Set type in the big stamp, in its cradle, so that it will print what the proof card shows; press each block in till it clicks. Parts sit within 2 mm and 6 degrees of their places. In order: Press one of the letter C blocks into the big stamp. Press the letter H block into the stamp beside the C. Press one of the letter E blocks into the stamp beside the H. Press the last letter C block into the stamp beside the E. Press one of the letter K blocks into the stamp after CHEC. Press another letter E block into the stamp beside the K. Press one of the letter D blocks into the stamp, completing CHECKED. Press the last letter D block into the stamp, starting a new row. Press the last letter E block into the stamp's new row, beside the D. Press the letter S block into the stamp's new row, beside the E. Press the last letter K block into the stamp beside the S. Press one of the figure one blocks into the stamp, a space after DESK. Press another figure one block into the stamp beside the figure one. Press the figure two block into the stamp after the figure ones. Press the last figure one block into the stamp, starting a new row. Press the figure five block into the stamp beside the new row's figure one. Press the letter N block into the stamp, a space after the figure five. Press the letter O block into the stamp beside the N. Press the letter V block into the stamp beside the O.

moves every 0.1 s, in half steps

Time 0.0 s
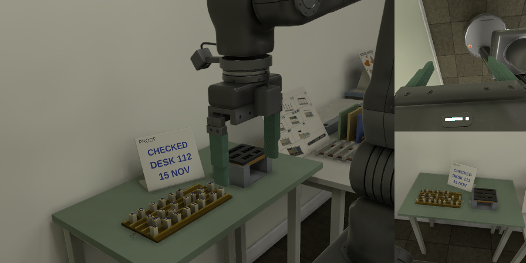C518 R517559386500600500567500574110e594473431

R500500503
B504497500
B514490500
B524482500
B527480500
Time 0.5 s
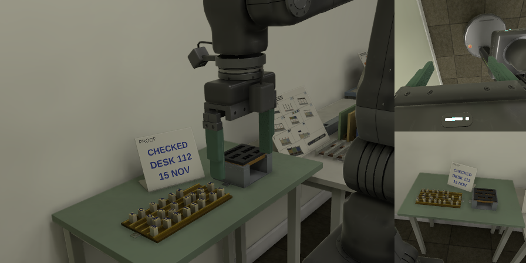C518 R516559394500600500567500574110e593473437

B519485500
R501500496
hold
hold
hold
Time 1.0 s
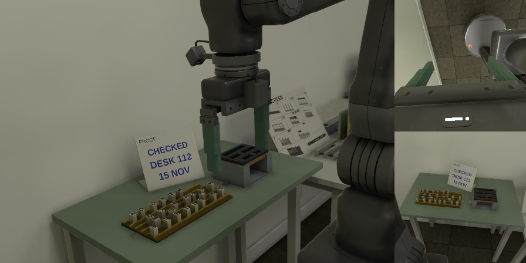C518 R515559397500600500567500574110e591473443

hold
hold
hold
R499504510500500500460
R498508522500498500460
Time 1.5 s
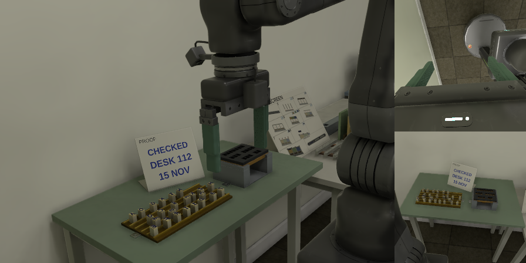C518 R515559399500600500567500574109e591473443

R495516540500496500460
R492524559500496500460
R490536580500496500460
R489544598500496500460
R487548609500496500460
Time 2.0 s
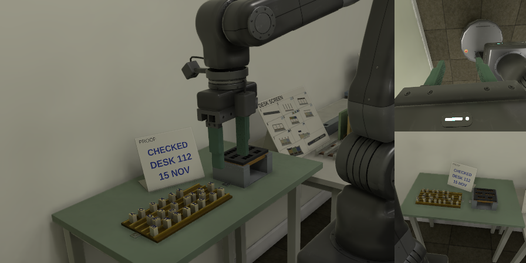C518 R513568418500600499564500577051e594474443

R486552613502496501465
R485554618502494501500
R485554618502494501500
R485554618502496501500
R485556618503496500500
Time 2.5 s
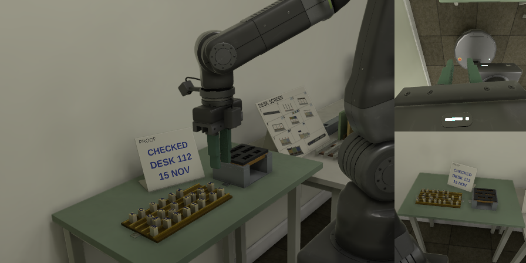C518 R509582449500600499560501580027e587473439

R485556618503494500500
R485556618
R485556618502496501500
R485556618502494501500
R485556618502494501500
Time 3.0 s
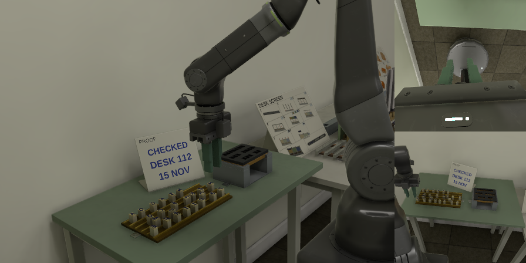C518 R505597480500600499556501583027e566475444

R485558618503496500500
R486560616503496500500
R485560615503494500500
R485560615502494501500
R485560615502496501500
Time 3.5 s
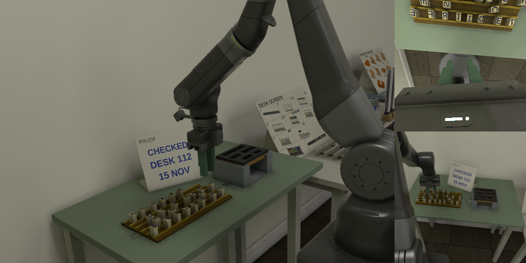C518 R501613510500600499553501585027e545485463

R486562613502496501500
R486564611503494500500
R487566603503494500500
R487564593
R491558573502496501500
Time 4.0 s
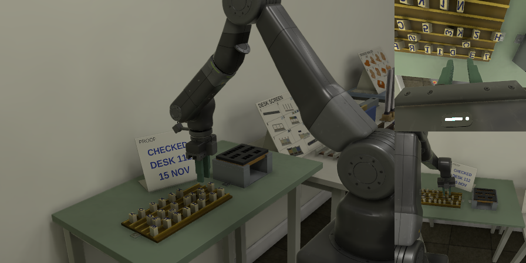C518 R498629535500600500550500587027e532500485

R493552552500496500500
R497540526500496500500
R499526507
R498512499
hold
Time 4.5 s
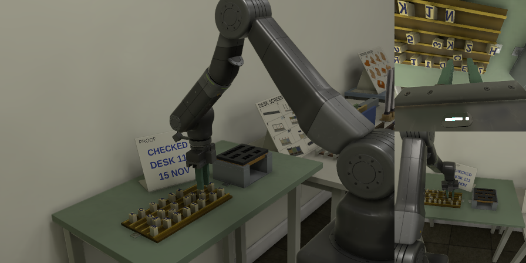C518 R497638542500600499547500588027e528508492

hold
R501498498
hold
hold
R503498497
R503496497
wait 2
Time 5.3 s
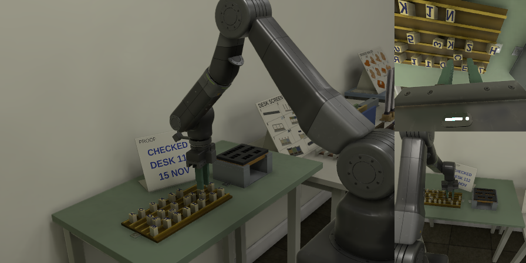C518 R497638542500600500547500588027e528508492

hold
R499518494500502500500
R498534490500506500500
R496534492
R498522496
R501514498502500501500
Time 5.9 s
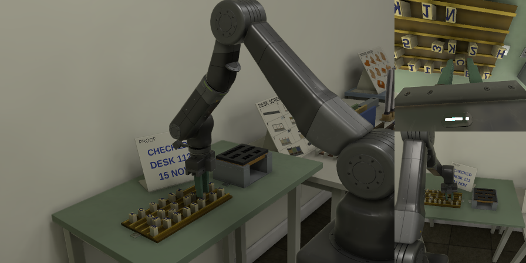C518 R496644541500600499550500587027e525511494

R501510498
hold
hold
hold
R502498501500500500473
hold
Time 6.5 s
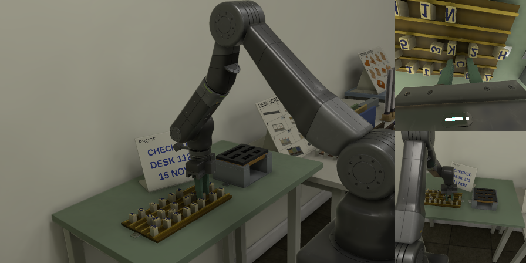C518 R496646541500600500550500587027e524512494

hold
hold
hold
hold
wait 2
R501488498
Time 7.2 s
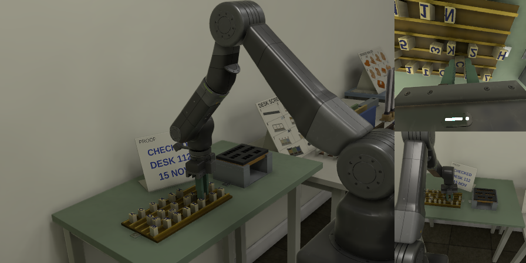C518 R496646541500600500550500587019e524512494

R501476498
R503454500
R505436507500502500500
R518424528500514500500
R532420553500530500500
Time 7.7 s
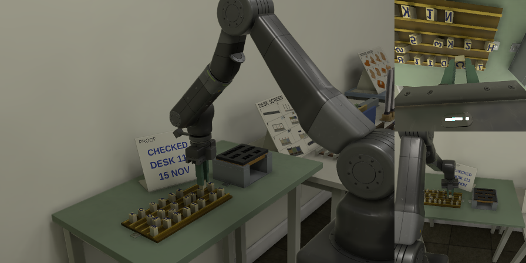C518 R498633544500600500553500585019e530505491

R545426577500552500500
R554438595500570500500
R559450604500580500500
R561460608500586500500
R564468611501588498500
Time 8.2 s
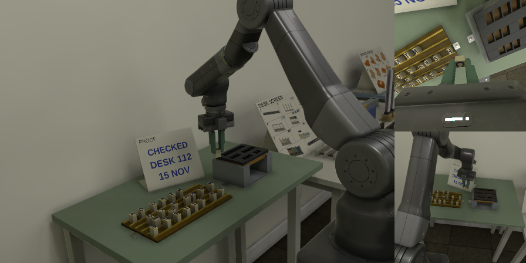C518 R511618569500600500593501537019e542504500

R565476612501588498500
R563484612500588500500
R562492609500588500500
R559504601501584498500
R550514586503574500500
